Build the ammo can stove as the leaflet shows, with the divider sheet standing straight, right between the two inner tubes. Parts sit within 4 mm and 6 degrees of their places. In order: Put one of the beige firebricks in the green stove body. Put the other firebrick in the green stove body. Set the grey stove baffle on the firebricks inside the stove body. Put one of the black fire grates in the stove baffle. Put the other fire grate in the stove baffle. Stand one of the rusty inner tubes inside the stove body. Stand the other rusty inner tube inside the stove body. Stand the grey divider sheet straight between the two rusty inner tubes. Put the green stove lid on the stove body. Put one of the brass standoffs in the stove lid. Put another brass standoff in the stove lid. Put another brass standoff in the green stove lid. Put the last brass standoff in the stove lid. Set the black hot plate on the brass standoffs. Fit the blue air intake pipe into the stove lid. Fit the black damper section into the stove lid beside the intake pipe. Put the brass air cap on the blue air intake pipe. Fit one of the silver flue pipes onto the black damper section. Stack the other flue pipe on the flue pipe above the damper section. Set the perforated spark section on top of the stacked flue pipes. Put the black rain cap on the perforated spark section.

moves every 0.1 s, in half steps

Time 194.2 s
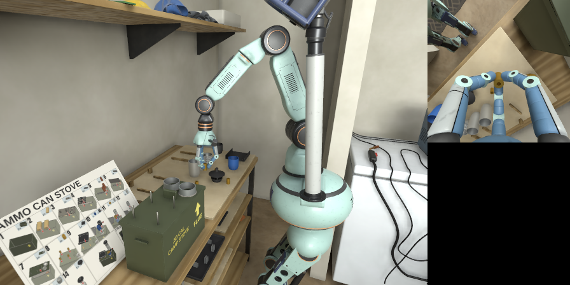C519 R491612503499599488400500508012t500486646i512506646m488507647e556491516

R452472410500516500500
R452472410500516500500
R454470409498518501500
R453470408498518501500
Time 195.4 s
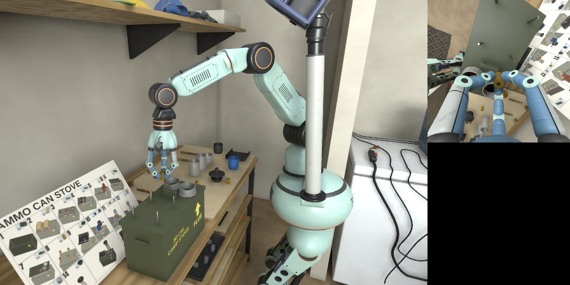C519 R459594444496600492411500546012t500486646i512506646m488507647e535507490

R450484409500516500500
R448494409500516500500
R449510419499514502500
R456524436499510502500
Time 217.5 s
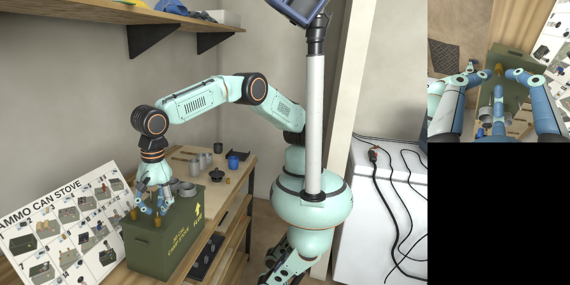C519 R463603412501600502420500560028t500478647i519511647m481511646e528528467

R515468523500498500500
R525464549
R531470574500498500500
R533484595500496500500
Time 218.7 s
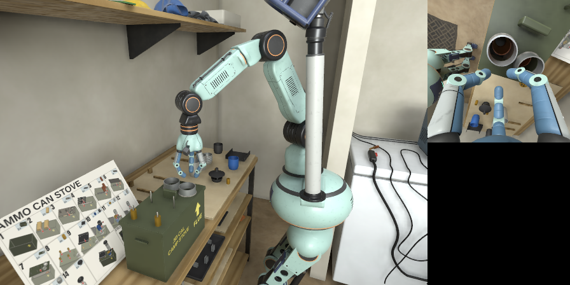C519 R482604471500600500414500551034t500475647i522512647m478513646e548496501

R527522603502496499500
R527524603500496500500
R527524605500494500500
R528522606502494499500
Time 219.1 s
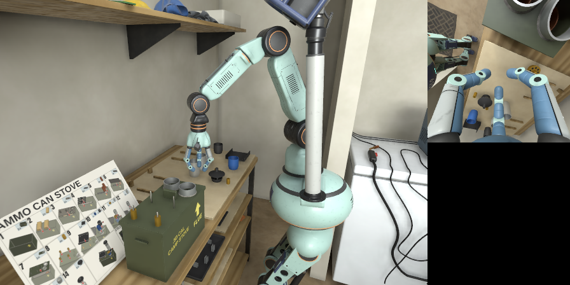C519 R488609493500600499412501548034t500475647i522512647m478513646e554492510

R527522605502494499500
R527524605
R527524603502496499500
R527522603502494501500
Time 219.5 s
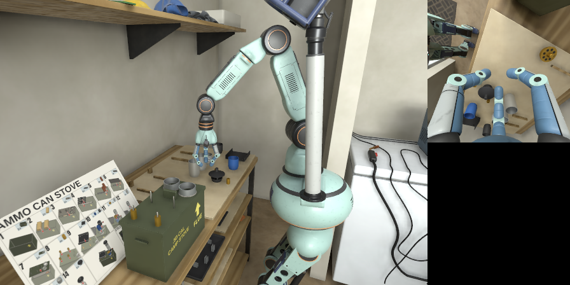C519 R494614516500600499410501544034t500475647i522512647m478513646e557491517

R527522605502494501500
R527522605502494499500
R526524607
R525526605502496499500
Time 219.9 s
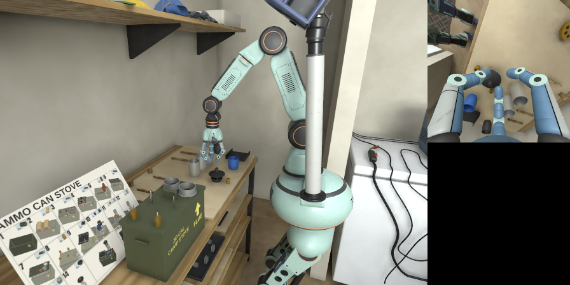C519 R500619539500600499409500541034t500475647i522512647m478513646e557491523

R525530603502494499500
R522536602502494499500
R515542600502496499500
R510552597502496499500
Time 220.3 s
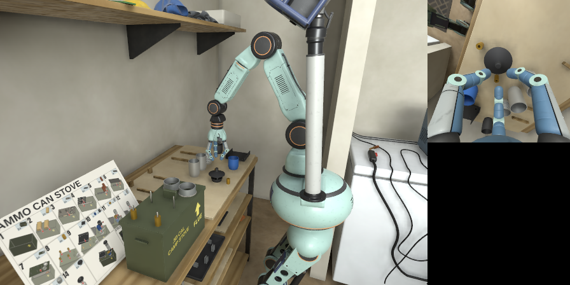C519 R505627561500600499407500537034t500475647i522512647m478513646e552495533

R504562589
R495570573502498499500
R486572552502498499500
R485560532
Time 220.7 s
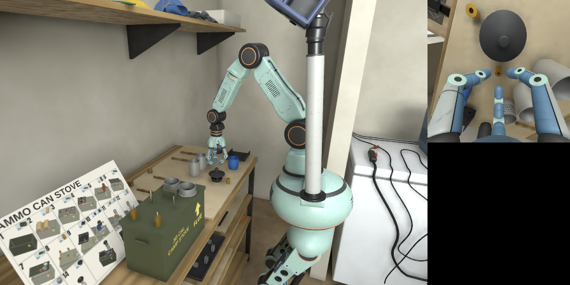C519 R504642575500600499407501536034t500475647i522512647m478513646e542505546

R486542517
R492522507
hold
R499500498
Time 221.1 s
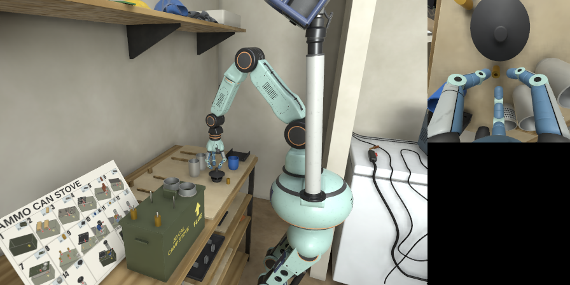C519 R502646577500600500407500536034t500475647i522512647m478513646e539509549

hold
hold
hold
R504516501
R509530502
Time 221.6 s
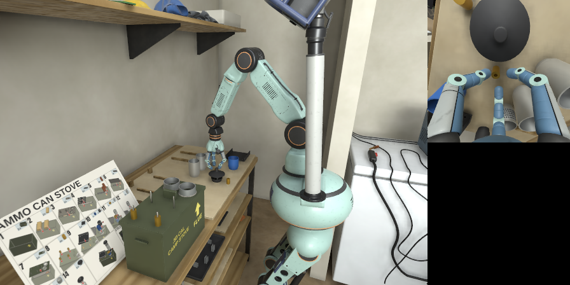C519 R502647577500600500407500536034t500475647i522512647m478513646e538510549

R509534502
R502528501
R500516500
hold
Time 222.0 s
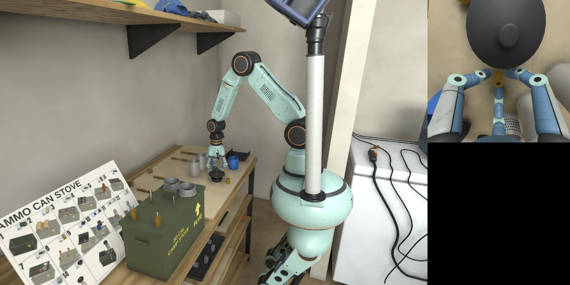C519 R503653577500600500407500536034t500475647i522512647m478513646e535513552

hold
Rt500506500i495497500m504498500
hold
Rt500506499i495497499m504498500
Rt500506499i494497499m504497500
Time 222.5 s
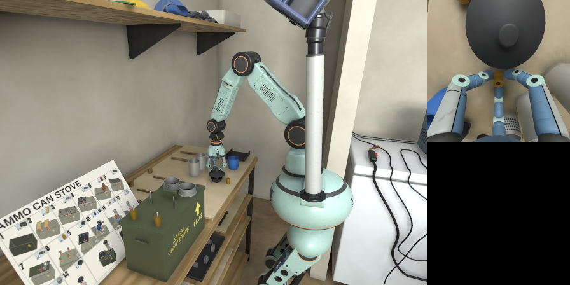C519 R503653577500600500407500536024t500481647i517510647m482511646e535513552

Rt500505500i495497500m504497500
Rt500504500i496498500m504497500
Rt500504500i496498500m504498500
Rt500499500i499500500m504498500
